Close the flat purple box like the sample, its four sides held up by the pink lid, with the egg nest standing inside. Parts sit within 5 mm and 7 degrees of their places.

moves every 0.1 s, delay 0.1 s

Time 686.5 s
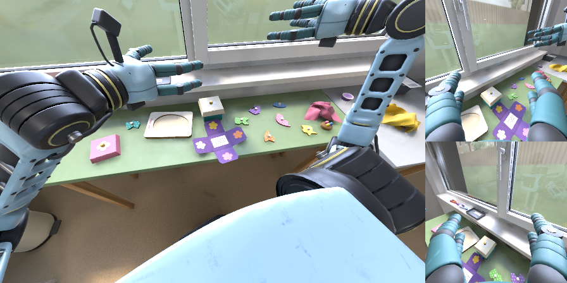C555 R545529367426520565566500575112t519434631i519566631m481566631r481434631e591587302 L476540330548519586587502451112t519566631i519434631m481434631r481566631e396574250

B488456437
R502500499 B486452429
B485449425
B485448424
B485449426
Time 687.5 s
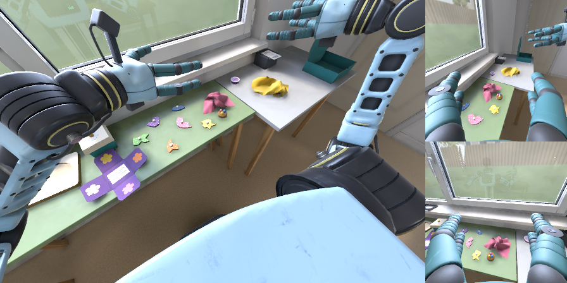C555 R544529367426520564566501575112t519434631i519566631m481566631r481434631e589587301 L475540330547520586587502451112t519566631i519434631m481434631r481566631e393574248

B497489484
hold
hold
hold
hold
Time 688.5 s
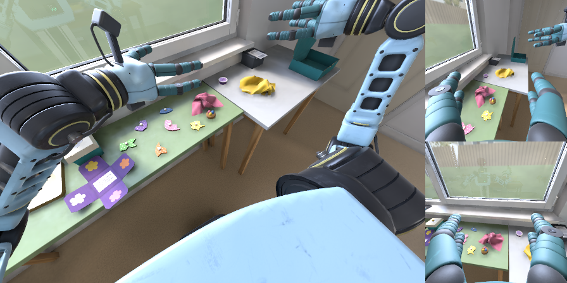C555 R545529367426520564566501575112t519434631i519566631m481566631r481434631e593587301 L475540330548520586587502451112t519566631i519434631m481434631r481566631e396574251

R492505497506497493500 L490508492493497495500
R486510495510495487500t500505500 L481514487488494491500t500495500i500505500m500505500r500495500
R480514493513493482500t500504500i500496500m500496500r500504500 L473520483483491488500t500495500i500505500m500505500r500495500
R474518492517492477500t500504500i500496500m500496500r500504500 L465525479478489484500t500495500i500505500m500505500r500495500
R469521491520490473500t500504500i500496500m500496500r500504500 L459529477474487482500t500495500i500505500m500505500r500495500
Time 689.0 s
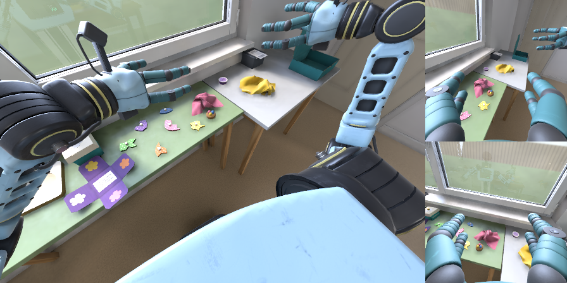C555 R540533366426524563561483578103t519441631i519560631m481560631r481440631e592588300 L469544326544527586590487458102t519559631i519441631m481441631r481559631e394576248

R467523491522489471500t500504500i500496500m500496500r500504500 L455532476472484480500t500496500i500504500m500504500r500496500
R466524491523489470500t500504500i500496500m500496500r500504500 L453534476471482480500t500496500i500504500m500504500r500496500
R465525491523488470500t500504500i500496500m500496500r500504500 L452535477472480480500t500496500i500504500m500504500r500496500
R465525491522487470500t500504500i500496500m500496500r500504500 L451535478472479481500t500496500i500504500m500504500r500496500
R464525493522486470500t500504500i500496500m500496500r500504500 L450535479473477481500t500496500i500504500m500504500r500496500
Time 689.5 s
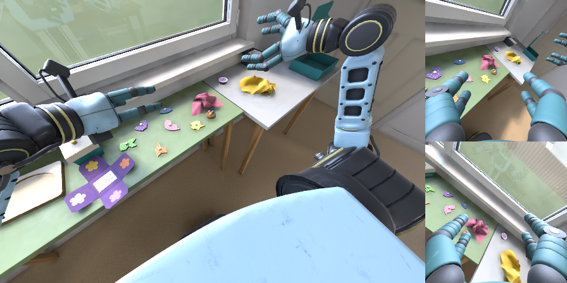C555 R527543364429534561534440573090t519447631i519554631m481554631r481446632e594588298 L451558317535547581587452490089t519552631i519447631m481447631r481553631e388580235

R463525494522484471500t500504500i500496500m500496500r500504500 L450535479474475482500t500496500i500504500m500504500r500496500
R462525496521483471500t500504500i500496500m500496500r500504500 L450535477475473483500t500495500i500504500m500504500r500496500e493503466
R462525497521482471500t500504500i500496500m500496500r500504500 L451535475476472484500t500495500i500504500m500504500r500496500
R462525497521482471500t500504500i500496500m500496500r500504500e514460513 L451535473477471485500t500495500i500504500m500504500r500496500
R462524497520482472500t500504500i500496500m500496500r500504500 L452535472478470486500t500495500i500504500m500504500r500496500
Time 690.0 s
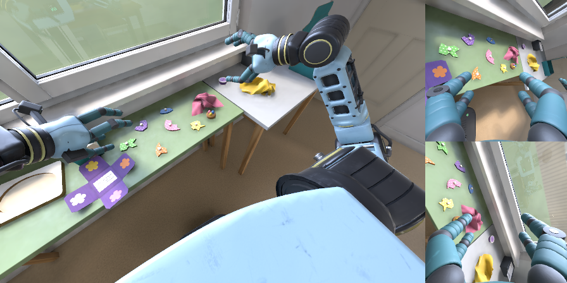C555 R512553362432545558489416553079t519453631i519549631m481549631r481452631e598581300 L431573309523566571568437537077t519545631i519452631m481452631r481548631e385582220

R466521496518484475500t500504500i500496500m500496500r500504500 L457532473481472488500t500495500i500504500m500504500r500495500
R471518495516485478500t500504500i500496500m500496500r500504500 L463528476484475490500t500495500i500505500m500505500
R475517495514487481500t500504500i500496500m500496500r500504500e503448513 L468525478487477492500t500495500i500505500m500505500r500495500
R476519492514485480500t500504500i500496500m500496500r500504500e491478518 L467526476487474492500t500495500i500505500m500505500r500495500
R474521488515482478500t500504500i500496500m500496500r500504500e477509524 L463529472486470492500t500495500i500505500m500505500r500495500
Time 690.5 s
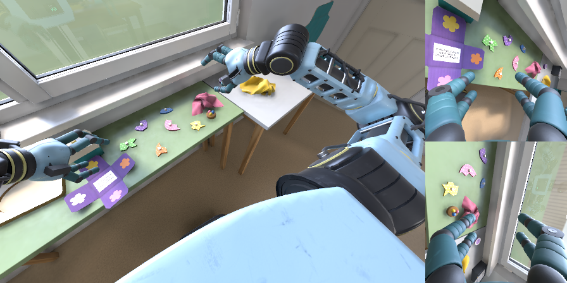C555 R499562361436553556452416526068t519459631i519543631m481543631r481457631e602561306 L415585299511579560538441571064t519538631i519458631m481458631r481542631e383580207

R470523483517479475500t500505500i500496500m500496500r500504500 L460533468486467492500t500495500i500505500m500505500r500495500
R466523479518477474500t500505500i500496500m500496500r500504500 L458535466486465492500t500495500i500505500m500505500r500495500
R465524476518476473500t500505500i500496500m500496500r500504500 L458535465487464494500t500495500i500505500m500505500r500495500e502488466
R465524475518476473500t500505500i500495500m500495500r500505500 L458535465488462495500t500495500i500505500m500505500r500495500e503488470
R466524476517475473500t500505500i500495500m500495500r500505500 L459535465490462497500t500495500i500505500m500505500r500495500e505491473
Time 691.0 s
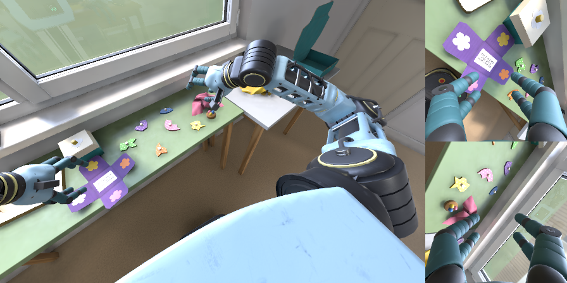C555 R487572354441562551424436490056t519466631i519538631m481538631r481462631e591568316 L399598287496589546494454588050t519531631i519465631m481465631r481535631e383576193

R466524477517475474500t500505500i500495500m500495500r500505500 L459535466491461498500t500495500i500505500m500505500r500495500
R467524479516474475500t500505500i500495500m500495500r500505500 L459535466492462499500t500495500i500505500m500505500r500495500
R467525482516473476500t500506500i500495500m500495500r500505500 L459533467493462499500t500495500i500505500m500505500r500495500
R467525484515472476500t500506500i500495500m500495500r500505500 L461529470494465501500t500494500i500505500m500505500r500495500
R468525485514471476500t500506500i500494500m500494500r500506500 L465524475496469502500t500494500i500506500m500506500r500495500
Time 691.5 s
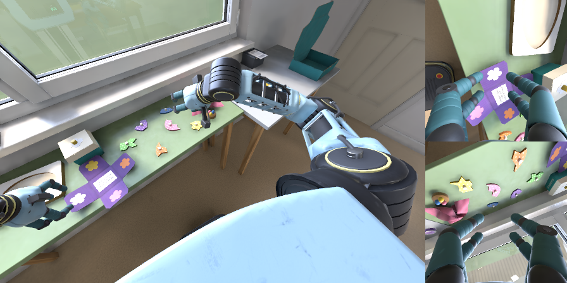C555 R474582346447571547418472450041t519474631i519531631m481531631r481469631e574574325 L382612273480593529448464577035t519523631i519471631m481471631r481529631e386573183

R468525485514471476500t500506500i500494500m500494500r500506500 L472519481497476502500t500494500i500506500m500506500r500494500
R468525485513471476500t500506500i500494500m500494500r500506500 L479513486498482502500t500494500i500506500m500506500r500494500
R467525485513471477500t500506500i500494500m500494500r500506500 L487508490499489501500t500494500i500506500m500506500r500494500
R467525486513470478500t500506500i500494500m500494500r500506500 L494503495499494501500t500494500i500506500m500506500r500494500
R467525486512469479500t500506500i500494500m500494500r500506500 L498501497t500495500i500506500m500506500r500494500
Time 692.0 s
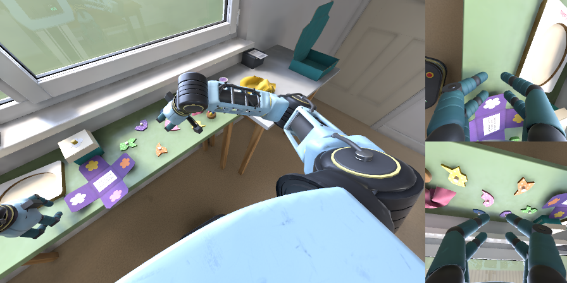C555 R461593340455579541442509419024t519483631i519523632m481523632r481477632e559574329 L372619267471594519428466561018t519514631i519479631m481480631r481521631e388575180

R467524487511468479500t500506500i500494500m500494500r500506500 Li500506500m500506500r500494500
R467524487510467480500i500494500m500494500r500506500 Li500506500m500506500r500494500
R467525488510467480500i500494500m500494500r500506500 Li500506500m500506500r500494500
R467525488510467481500i500494500m500494500r500506500 Lt500499499i500502499m500502499r500498499
R466525488509467481500t500501499 Lt500494498i500508497m500508497r500492497
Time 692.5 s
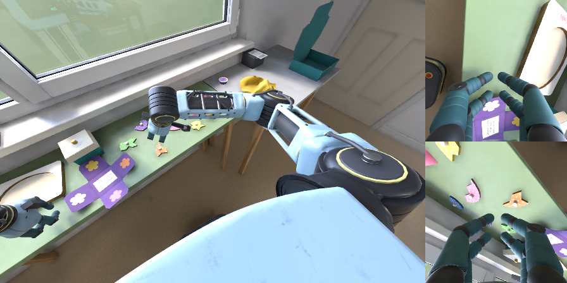C555 R447603335462586535488533406009t519490631i519515632m481515632r481485632e543572331 L372619266470594518428466560006t519510631i519488631m481488631r481513631e388575180

R466524488509466481500t500505498i500493497m500493497r500507497 Lt500500499i500502500m500502500r500498500
R466524488509466481500t500501500i500497500m500497500r500503500 Lt500501501
R465522488508466482500 Lt500503501r500501501
R465520488507466483500t500498501
R467517489505469485500
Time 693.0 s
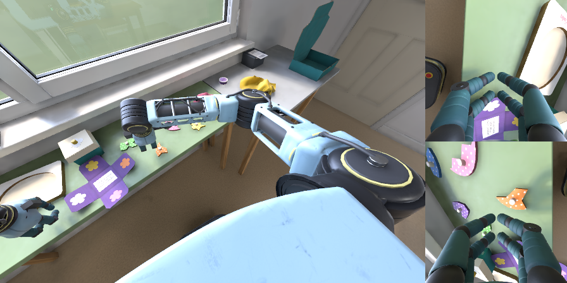C555 R433613331471591530540540417002t519491631i519510631m481510631r481490631e526569328 L372619266471594518428466560003t519509631i519490631m481490631r481510631e388575180

R471514490504472487500
R478510492503478490500
R484507493502484493500
R491504496502490496500
hold
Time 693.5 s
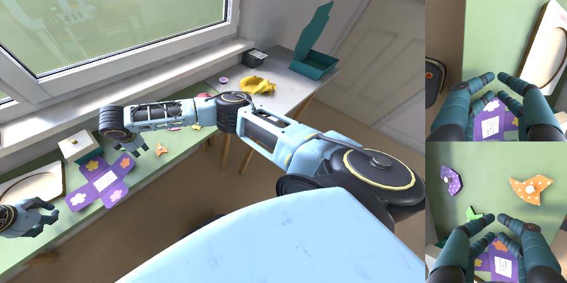C555 R423618327477594525571534438003t519491631i519510631m481510631r481490631e513566322 L372619266471594518428466560003t519510631i519490631m481490631r481510631e388575180

hold
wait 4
R502499499 L502499499
hold
hold
hold
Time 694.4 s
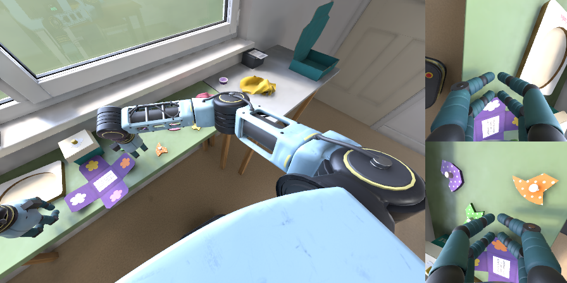C555 R422619327477594526573534440003t519491631i519510631m481510631r481490631e511566321 L372619266471594518428466560003t519510631i519490631m481490631r481510631e388575180

R500508498 L502508501
R498517496 L503516502
R498520495 L504519503
R498517494 L504516503
R497510494 L505509504
R497504494 L506503505
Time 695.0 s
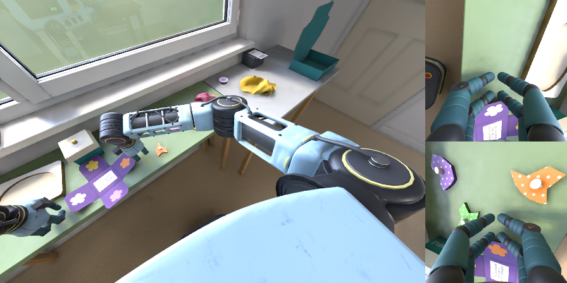C555 R421624326477594526573534440003t519491631i519510631m481510631r481490631e510568320 L373624267471594518428466560003t519510631i519490631m481490631r481510631e389577181

R497496494 L506496505
R497490494 L506491505
R496484493498499501500 L506485506502501499500
R494481492497498503500 L507482507503501498500
R492479490496498504500 L510479510504502497500
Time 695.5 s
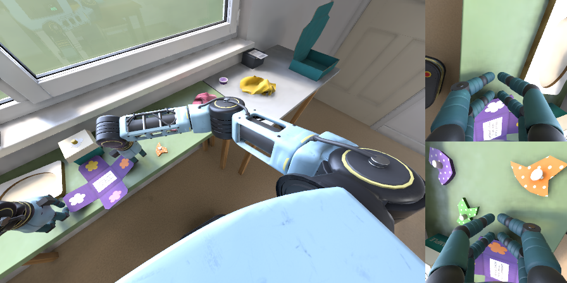C555 R420623324477594525573534440003t519491631i519510631m481510631r481490631e508568319 L375623269471594518428466560003t519510631i519490631m481490631r481510631e388578183

R490480487495498504500 L512479513505502496500
R487481483495498504500 L515480516505503496500
R485485481495498504500 L516485518505502496500
R487494483496498503500m500501499r500500499 L515494517504502497500
R489502486 L512503514
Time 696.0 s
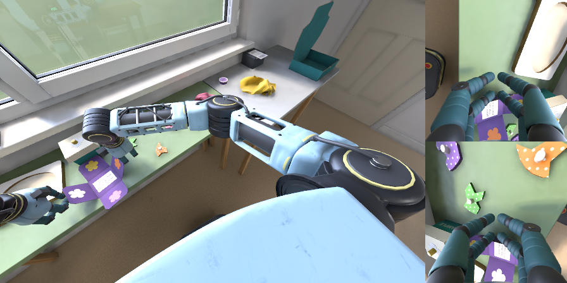C555 R415616318472594519573534440003t519491631i519510631m481509631r481490631e507566318 L379616275476594525428466560003t519510631i519490631m481491631r481510631e387579186

R493507490498499500500 L509507510500501498500
R495506492498500499500 L507505507499500497500m500499500
R498496496498500498500m500500501 L504495504
R502485499499501499500r500500501 L504485503499501498500
R511479505499504499500 L507479510499504499500
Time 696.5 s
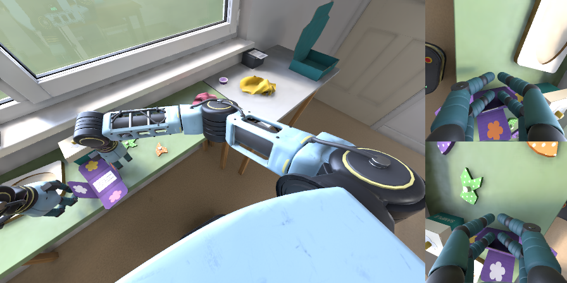C555 R411617314471595515573532440003t519491631i519510631m481510631r481490631e503567315 L382617279480595526427468560003t519510631i519490631m481490631r481510631e388582191

R521479511500507500500 L513479519500507500500
R531485517500511500500 L519485529500511500500
R538492521500514500500 L523492536500514501500
R542497523500515500500e533501522 L525496541500515500500
R543500523500516500500 L526499542500516500500
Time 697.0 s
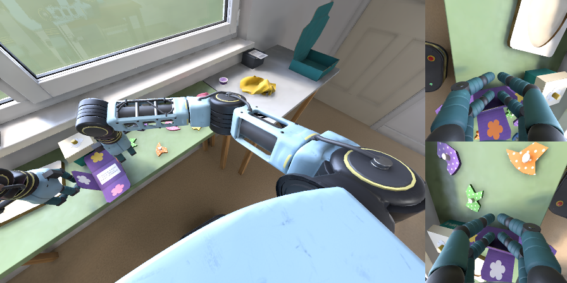C555 R419610318473595518567531432003t519491631i519510631m481510632r481490632e509565320 L387610287483595527433469568003t519510631i519490631m481490631r481510631e387585201

R540503522500515499500 L525501539501515500500
R536507518500513499500 L523505534501513500500
R525511513500509499500 L517510524501509500500
R516515507 L510515514
R508517503 L505517506500503500500
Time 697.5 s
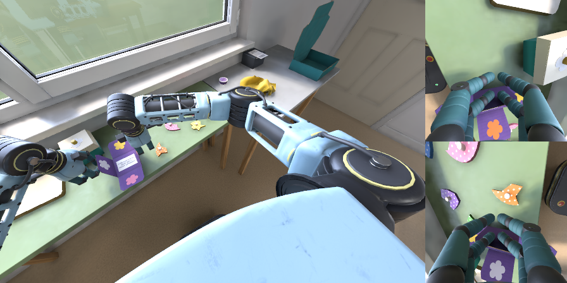C555 R433611326477595522553531421003t519491631i519510631m481510632r481490632e521566327 L396612302488595529447469579003t519510631i519490631m481490631r481510631e389588216

R504517500500501500500 L502516501
R501512500 L501511500
L502506499
R501502500
hold
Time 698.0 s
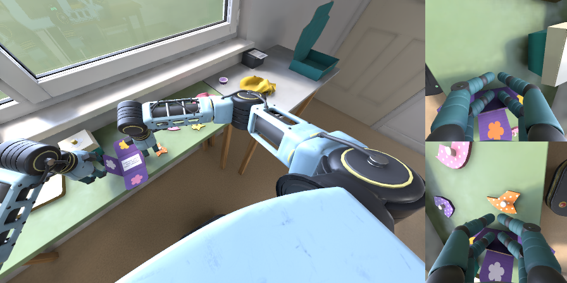C555 R435617327478595523551531420003t519491631i519510631m481510632r481490632e523569327 L397617303489595530449469580003t519510631i519490631m481490631r481510631e390590216

hold
R495498496498500499500 L507498504499500499500
R488497492497500499500 L513497509498500498500
R484497490495500499500 L516496512497500496500
R484498490494499500500 L516497511497501495500
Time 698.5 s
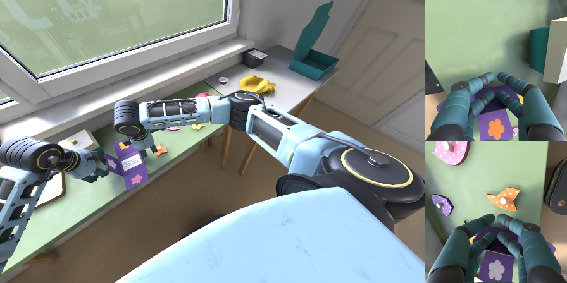C555 R433617326479595521551529419003t519491631i519510631m481510632r481490632e521569326 L399617305491595528449471581003t519510631i519490631m481490631r481510631e390590218

R485499491494499500500 L516499510497501495500
R487500492494499500500 L515501509498501495500m500501500e509505515
R494500495 L512501507499501496500
R501499499498500499500
R508498503500500499500 L506500502
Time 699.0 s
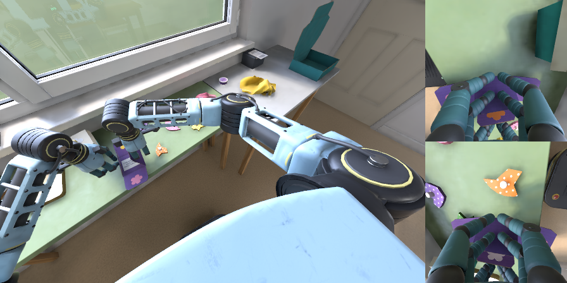C555 R428617323479597513552523418003t519491631i519510631m481510632r481490632e515569323 L405618308497597525448477582003t519510631i519490631m481490631r481510631e393592224

R511498505501501498500m500499499 L506501503501500499500
R510499505 L510504506501500498500
R508499504 L514509508502501497500
L514513508502501496500
R504500501 L512515507503501496500
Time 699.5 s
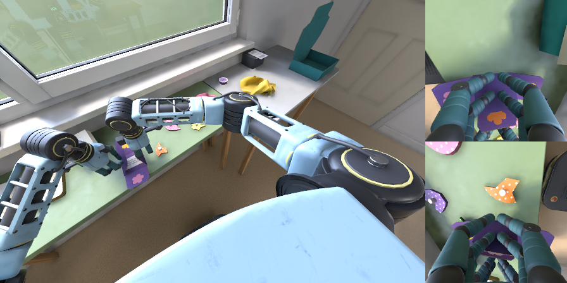C555 R431617325481597514552522418003t519491631i519510631m481509631r481490632e517569324 L408619311500596526448478582003t519510631i519490631m481491631r481510631e395593226

R506500502501500499500 L509513504m500499500
R509501505 L505508502
R513502508 L498500497499500501500
R516503509 L490494492497499504500
R513503507 L482494487495498508500
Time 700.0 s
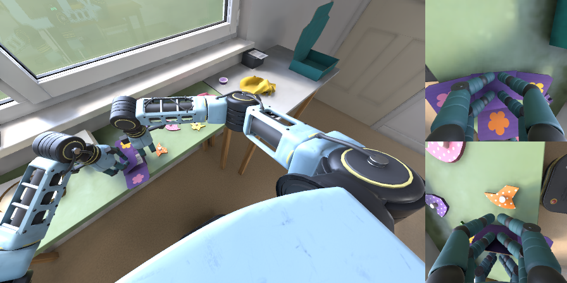C555 R434618327482597515552522418003t519491631i519510631m481509631r481490632e519569325 L410623312503596528448478582003t519510631i519490631m481490631r481510631e396595225

L477498484494497511500
R499499498 L475504483493497511500
R492497493 L477509483493497511500e488488493
R484496489500500501500 L485509489494497509500e491490498
R479496486499499502500 L494507495496498507500
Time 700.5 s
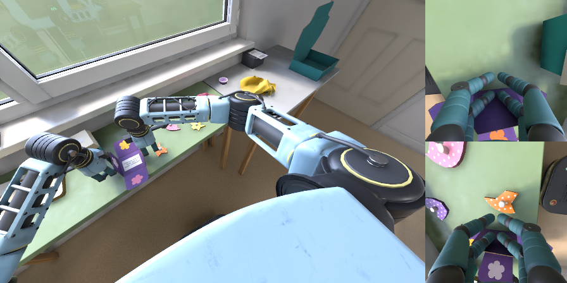C555 R434618327482597515552522418003t519491631i519510631m481509631r481490632e521569326 L400624306489597519448478582003t519510631i519490631m481490631r481510631e393592223

R477498485498499503500 L500503499
R477502485497499504500 L502501500499500503500
R479507485497499505500 L502499500
R481511486497499506500m500501501 L502499500
R484514489497499505500
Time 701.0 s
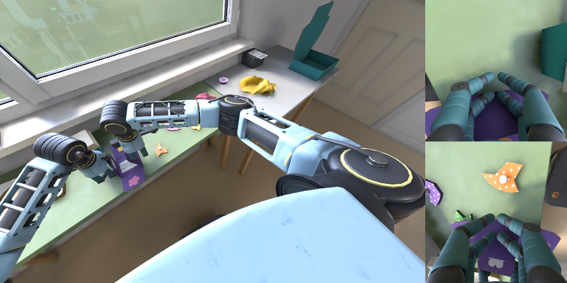C555 R425619321478597512552522418003t519491631i519510631m481509630r481490632e514569322 L399625305483597517448477582003t519510631i519490631m481490631r481510631e391590224

R488515492498499505500
hold
R497506497
hold
hold
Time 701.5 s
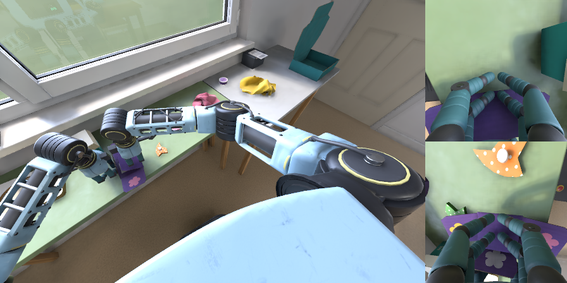C555 R421623319473596509552522418003t519491631i519510631m481510631r481490632e512572319 L400625305483597517448477582003t519510631i519490631m481490631r481510631e392590224

hold
hold
R508495504500500499500
R514491508501501497500
R520489511502501496500
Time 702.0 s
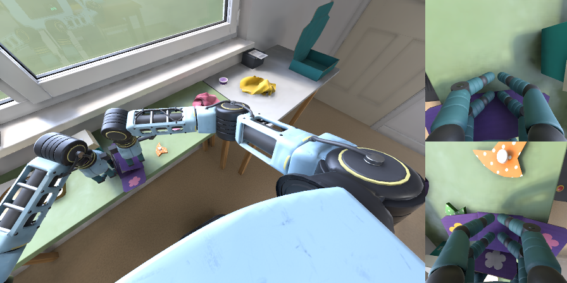C555 R422623319474596509552522418003t519491631i519510631m481510631r481490632e512572320 L400625305483597517448477582003t519510631i519490631m481490631r481510631e392590224

R522489512503501495500
R522492513504501495500
R521495512503501495500 L500499499500500499500
R522498513 L495497496502501497500
R524500514501501498500 L489494492504501494500
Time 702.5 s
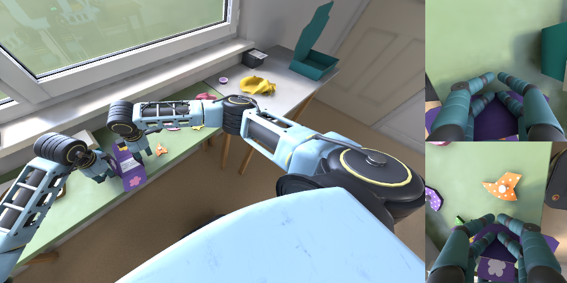C555 R430620324480597513553522418003t519491631i519510631m481510631r481490632e517570323 L399625305484597517448477582003t519510631i519490631m481490631r481510631e391590224

R525498515 L484489489505502491500
R525495514 L481484487506503491500
R519490508499504500500 L486480491504506493500
R511485501497508501500 L492475495503509497500
R505477494494514503500 L497466500501514500500
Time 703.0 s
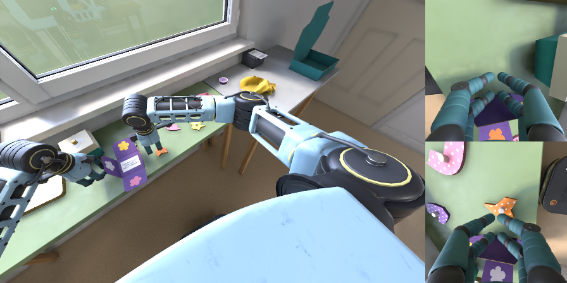C555 R438618329481597514551522417003t519491631i519510631m481510631r481490632e525570327 L394620302495597523450477583003t519510631i519490631m481490631r481510631e388587216

R502471489492519504500e500492503 L500457503501519501500
R501465483490525505500 L500447507501525502500
R501464476488529505500 L501442513502530503500e491475524
R500470467487532505500 L502448525502534503500e493472532
R501479459486534505500 L504459538503535504500
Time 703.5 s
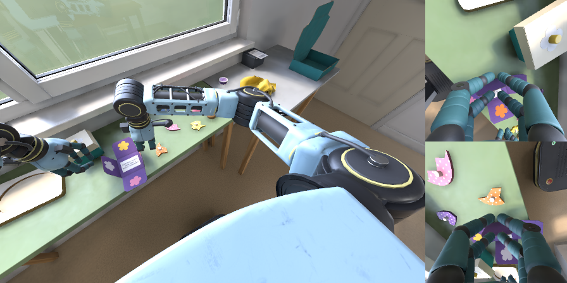C555 R439606323478597508522513403003t519491631i519510631m481510631r481490632e525568328 L393602304500597526478475594003t519510631i519490631m481490631r481510631e385581220

R501489452485535505500 L505475554504536504500
R500495447484535504500 L506487565504536504500
R500498445484535504500 L507495572505536505500
R500500445484535503500 L507501573506535505500
R501505447484534502500 L506512566508535506500
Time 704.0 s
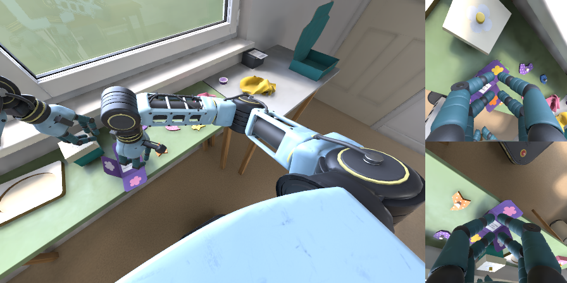C555 R438602304474597500474493404003t519491631i519510631m481510631r481490632e522572325 L395594327510596527526471592003t519510631i519490631m481490631r481510631e387572239

R501511452483534502500 L505524556508534506500
R501522461483534501500 L503537542508532506500
R501532470483533501500 L502546529508529505500
R501536478485529500500 L502549519508526505500
R501535484487525500500 L501547513507522504500
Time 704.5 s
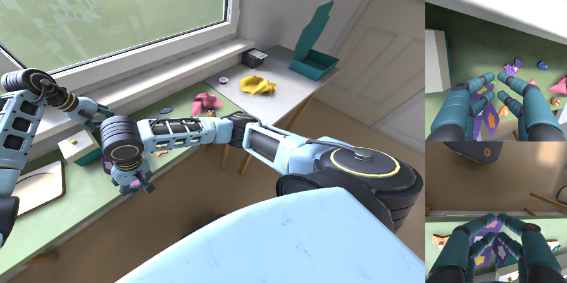C555 R438609287470595491435473429003t519491631i519510631m481510631r481490632e520582319 L396605347517594530565467568003t519510631i519490631m481490631r481510631e397567255

R501528489490519500500 L501540509505518504500
R501521492493513500500 L501530506504513503500
R501513495496508500500 L501518503
hold
R501502499 L501503499501501500500
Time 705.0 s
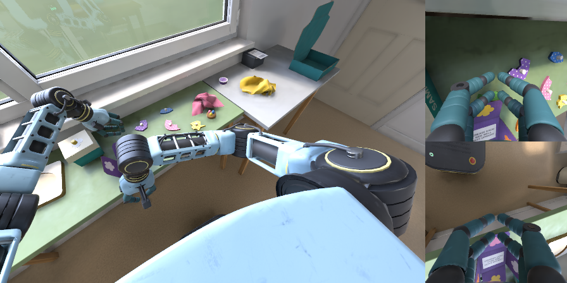C555 R438619283468594487421466449003t519491631i519510631m481510631r481490632e524590315 L396618350520593532579466551003t519510631i519490631m481490631r481510631e401571257

hold
hold
hold
R496508498 L496506492
R492516496 L492512485500501500500
R491519497 L492515484
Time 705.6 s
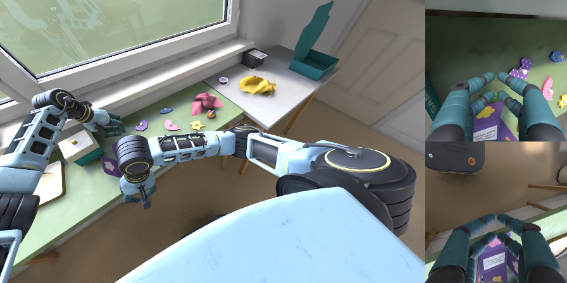C555 R438620283468594487421466450003t519491631i519510631m481510631r481490632e524591314 L396619350520593532579465550003t519510631i519490631m481490631r481510631e401571257

R493516499500501501500 L497513488
R495510503 L502508491
R497504505 L505504493
R497495506500500500500 L504499493
R497488506 L504495495499500500500
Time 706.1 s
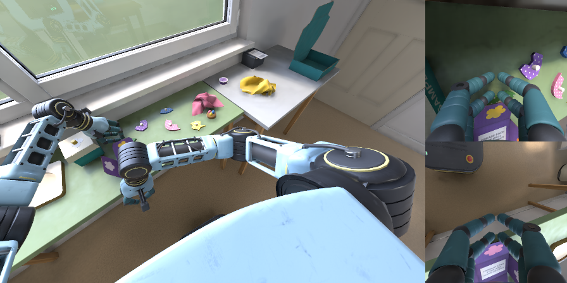C555 R434626283467594487420466450003t519491631i519510631m481510631r481490632e523592313 L394624345520593532580465550003t519510631i519490631m481490631r481510631e398575252

R496482507 L504489494497501498500
R496480509 L506485492494503496500
R494479511 L508481489491504495500
R492480514 L511480485489505494500
R489482518 L513481482488505493500
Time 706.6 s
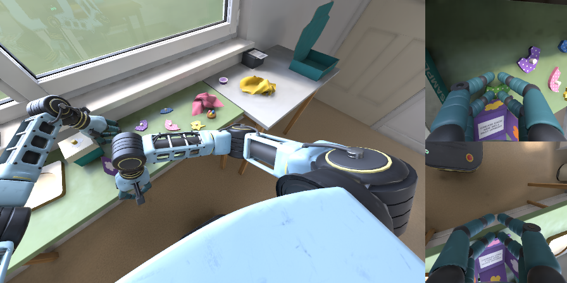C555 R433620286468594487420466450003t519491631i519510631m481510631r481490631e521589314 L396620343524593527580465550003t519510631i519490631m481490631r481510631e397573252

R487485521r500499500 L515484479489505493500
R486490524501500499500r500499499 L517490476491503496500e498504496
R485496525502500498500 L518496474493502500500
R484500525504501497500 L518501473494501502500
R485502524505501497500 L517503473494501503500
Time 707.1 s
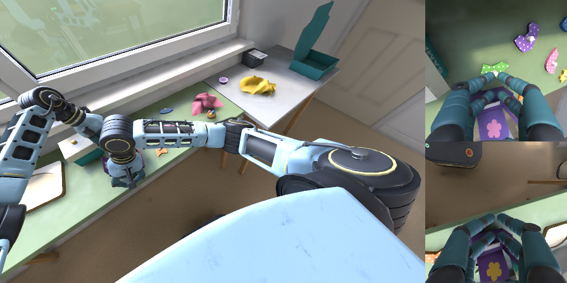C555 R427615295469594488420467450003t519491631i519510631m481510631r481490631e516585315 L402615334531594513580467550003t519510631i519490631m481490631r481510631e397573252

R486503521506501498500m500500499r500500501 L516504477494501502500
R489504518507501498500 L513504482494501502500
R493504512506501498500 L507503491495501503500
R497503507505501497500 L501502500496501504500
R498502504 L497501507499500504500
